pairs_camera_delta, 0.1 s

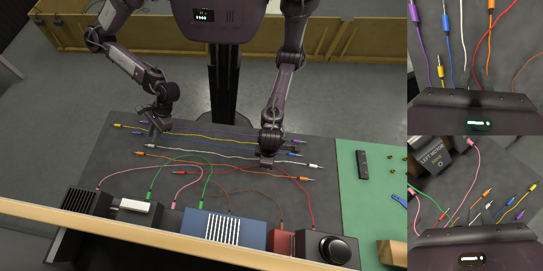R -200 4 851, -38 71 59, -63 -67 39, 24. L 251 107 870, 19 48 86, -26 87 -42, 24. Base. Camera 1731, -7 -45 -89

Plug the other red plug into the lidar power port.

R: position x=+0 y=+0 z=+0 | L: position x=+0 y=+0 z=+2 rotation rx=+0.5 ry=-2.6 rz=-1.5 | base forward=+0 left=+0 turn_left=+0.0
